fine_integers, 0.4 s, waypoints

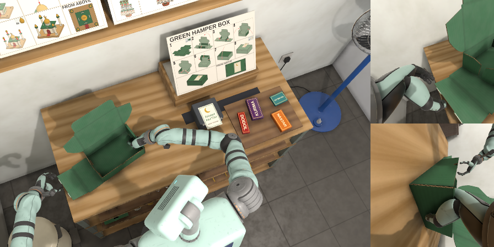R 563 -11 25, 62 5 -78, -11 99 -3, 3, tips 9 30 103, 16 45 103, 3 47 104. L 509 367 85, -8 -49 -87, -99 -4 11, 52, tips 12 -7 104, 18 -72 105, 4 -71 105. Base. Camera -23 136 1604, 32 -23 -92, -46 -88 6
56300,-1122,2495,-1530,24647,120,313,874,3024,10324,1629,4544,10291,280,4650,10420,50949,36696,8503,19627,-18338,3910,5209,1241,-675,10406,1757,-7156,10494,374,-7130,10510,0,0,0

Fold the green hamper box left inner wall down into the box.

56348,-1116,2379,-1548,24531,177,0,1766,6625,8146,1690,2754,9301,416,3546,9789,50834,37933,2636,18469,-17437,4540,5179,1248,-670,10406,1754,-7175,10494,376,-7070,10512,-1,4,-2
